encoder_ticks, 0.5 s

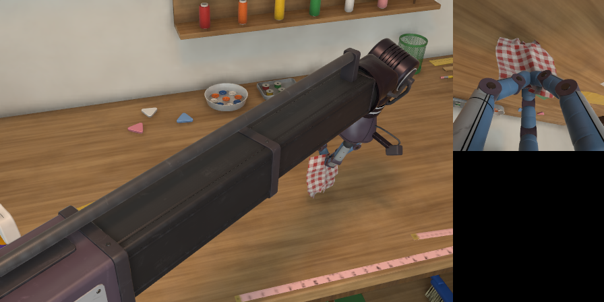R joints 14 216 215 19 -91 -152, 911 -132 931, 7 32 -94, -75 64 16, 0, tips 0 -4 146, 4 5 147, -9 6 147. Torso joints 683. Camera 84 -362 1580, 69 39 -60, 49 -87 0
2208,216,215,2267,1016,316,0,0,-4,146,4,5,147,-9,6,147,683

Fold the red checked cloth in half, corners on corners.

2240,216,215,2488,988,294,45,0,26,123,-31,-17,110,27,-15,112,683
